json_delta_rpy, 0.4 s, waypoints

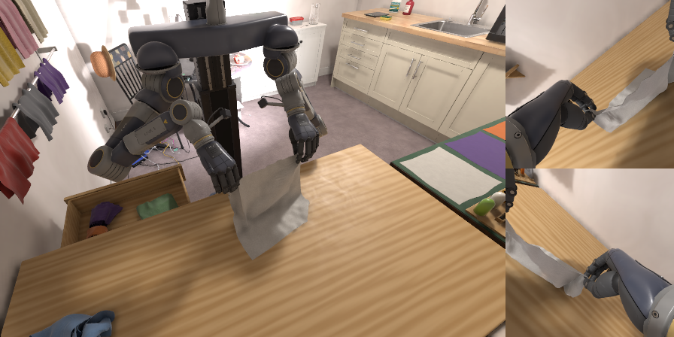R 413 -115 955, 18 10 -98, 95 25 20, 0, tips 16 43 122, 21 56 125, 4 54 124, -13 52 122, -28 53 109. L 392 122 958, 20 -6 -98, -98 5 -20, 0, tips 14 -43 123, 21 -55 125, 4 -54 124, -13 -50 122, -28 -52 110. Base. Camera 879 -232 1449, -69 27 -67, 39 92 -3

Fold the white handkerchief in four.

{"right": {"position": {"x": 0.7, "y": 10.6, "z": -24.1}, "rotation": {"roll": -0.7, "pitch": 1.6, "yaw": -0.7}, "thumb": {"thumb_x": 0.3, "thumb_y": 5.3, "thumb_z": -1.9}, "index": {"index_x": -0.9, "index_y": -4.7, "index_z": -1.3}, "middle": {"middle_x": 0.1, "middle_y": -0.4, "middle_z": -0.5}, "ring": {"ring_x": 0.0, "ring_y": 0.4, "ring_z": 0.0}, "little": {"little_x": 0.1, "little_y": 0.0, "little_z": 0.0}}, "left": {"position": {"x": -5.0, "y": 10.8, "z": -27.3}, "rotation": {"roll": 0.0, "pitch": 1.8, "yaw": 0.8}, "thumb": {"thumb_x": 2.2, "thumb_y": -5.8, "thumb_z": -2.1}, "index": {"index_x": -1.1, "index_y": 5.3, "index_z": -2.3}, "middle": {"middle_x": 0.1, "middle_y": 0.8, "middle_z": -0.2}, "little": {"little_x": 0.1, "little_y": 0.0, "little_z": 0.0}}, "base": {"forward": -0.1, "left": 0.0, "turn_left": 0.0}}
